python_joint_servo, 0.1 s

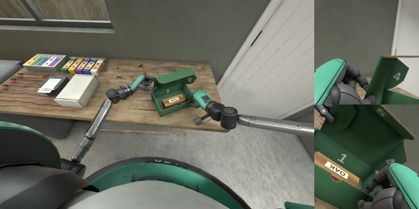R joints 79 64 -116 124 162 38 -81, 446 -123 61, 38 19 -91, 82 39 42, 0, tips 15 37 125, 15 61 126, 6 43 74, -10 40 65, -21 39 59. L joints 1 18 -7 102 96 -41 -31, 486 71 123, 19 -88 -45, -83 10 -55, 0, tips 16 -36 123, 17 -57 123, 6 -45 63, -10 -43 56, -22 -42 51. Torso joints 332. Base. Head 8 53. Camera 91 10 528, 56 8 -82, 14 -99 -1
right.servo_j([1.370, 1.114, -2.023, 2.166, 2.833, 0.660, -1.408])
right.gripper.move(0.000)
right.move_thumb(0.015, 0.037, 0.125)
right.move_index(0.015, 0.061, 0.126)
right.move_middle(0.006, 0.043, 0.074)
right.move_ring(-0.010, 0.040, 0.065)
right.move_little(-0.021, 0.039, 0.059)
left.servo_j([0.025, 0.310, -0.116, 1.772, 1.678, -0.713, -0.544])
left.gripper.move(0.000)
left.move_thumb(0.016, -0.036, 0.123)
left.move_index(0.017, -0.057, 0.123)
left.move_middle(0.006, -0.045, 0.063)
left.move_ring(-0.010, -0.043, 0.056)
left.move_little(-0.022, -0.042, 0.051)
torso.move(0.332)
base.move(0.000, 0.000, 0.000)
head.move(0.138, 0.925)

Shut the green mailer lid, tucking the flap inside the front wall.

right.servo_j([1.329, 1.056, -2.012, 2.220, 2.862, 0.881, -1.396])
right.move_thumb(0.015, 0.042, 0.125)
right.move_ring(-0.010, 0.040, 0.066)
left.servo_j([0.091, 0.360, -0.153, 1.741, 1.603, -0.710, -0.369])
left.move_thumb(0.012, -0.045, 0.120)
left.move_index(0.018, -0.044, 0.118)
left.move_little(-0.022, -0.042, 0.052)
